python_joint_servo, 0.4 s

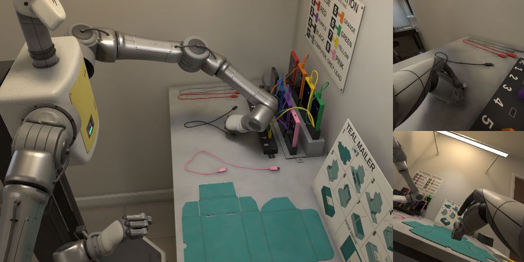R joints -15 69 -69 120 -112 -75 145, 275 -238 99, 84 31 -44, 47 -2 88, 9, tips 17 33 122, 18 68 124, 7 47 81, -11 44 71. L joints 72 27 -98 47 -100 102 21, 628 276 1, 22 45 -87, 90 -43 1, 1, tips 18 -38 119, 19 -63 121, 7 -47 73, -11 -43 65. Torso joints 802. Base. Camera 399 -912 1025, 3 76 -65, 100 -8 -4
right.servo_j([-0.264, 1.196, -1.212, 2.099, -1.947, -1.307, 2.536])
right.gripper.move(0.009)
right.move_thumb(0.017, 0.033, 0.122)
right.move_index(0.018, 0.068, 0.124)
right.move_middle(0.007, 0.047, 0.081)
right.move_ring(-0.011, 0.044, 0.071)
left.servo_j([1.262, 0.469, -1.709, 0.814, -1.739, 1.778, 0.360])
left.gripper.move(0.001)
left.move_thumb(0.018, -0.038, 0.119)
left.move_index(0.019, -0.063, 0.121)
left.move_middle(0.007, -0.047, 0.073)
left.move_ring(-0.011, -0.043, 0.065)
torso.move(0.802)
base.move(0.000, 0.000, 0.000)

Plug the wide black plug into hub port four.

right.servo_j([-0.265, 1.198, -1.212, 2.099, -1.949, -1.309, 2.537])
left.servo_j([1.310, 0.528, -1.700, 0.921, -1.714, 1.831, 0.391])
left.gripper.move(0.000)
left.move_thumb(0.021, -0.067, 0.106)
left.move_index(0.025, -0.038, 0.104)
left.move_middle(0.007, -0.047, 0.069)
left.move_ring(-0.011, -0.045, 0.061)
